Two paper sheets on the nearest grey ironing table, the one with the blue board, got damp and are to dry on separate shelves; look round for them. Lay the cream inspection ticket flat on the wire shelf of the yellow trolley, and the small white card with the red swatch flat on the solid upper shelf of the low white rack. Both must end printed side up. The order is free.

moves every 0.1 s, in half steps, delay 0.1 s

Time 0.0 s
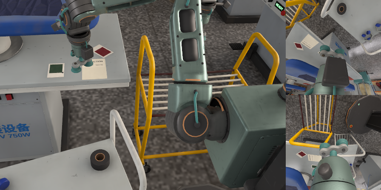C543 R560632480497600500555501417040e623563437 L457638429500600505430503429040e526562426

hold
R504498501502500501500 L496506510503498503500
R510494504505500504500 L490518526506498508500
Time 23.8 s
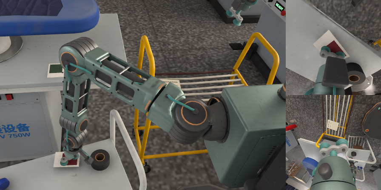C543 R593617492481594528547534418040e663552432 L438745407472596508574516565000e460617413

L499512486
L500502497
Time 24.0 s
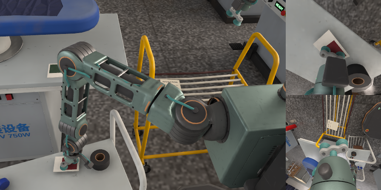C543 R593617492481594528546534418040e663552432 L438748405473596508574516566000e459620412

hold
hold
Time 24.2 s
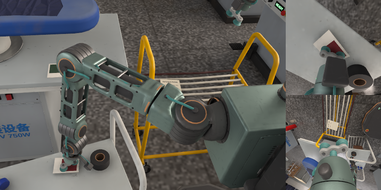C543 R593617492481594528547534418040e663552432 L438748404473596508574516566000e458620411

L500502500
L500506500499498502500
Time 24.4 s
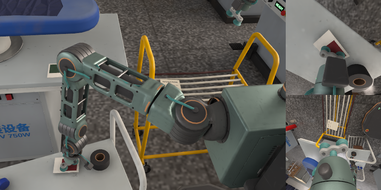C543 R594617492481594528546534418040e663552432 L438748404473596508574516566000e458620412

L501508498
L501510498
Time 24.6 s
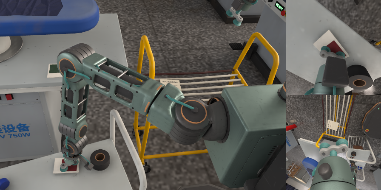C543 R593617492481594528547534418040e663552432 L438749404473596507573516566000e459621412

L502510501500500500500
L500510500
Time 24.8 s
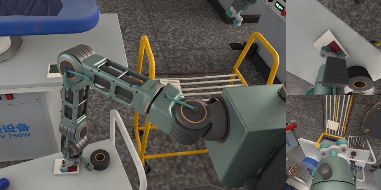C543 R594617492481594528546534418040e663552432 L438750404473596507573516566000e459622412

L500510500499500502500
L500498500
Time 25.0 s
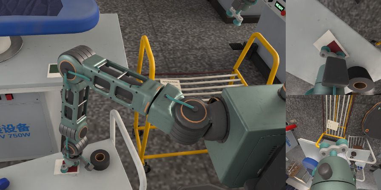C543 R594617492481594528546534418040e663552432 L438751404473596506573517566000e459623413

hold
hold
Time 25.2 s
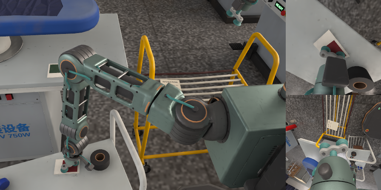C543 R594618492481594528546534418040e663552432 L438751404473596506573517566000e459622413

hold
hold
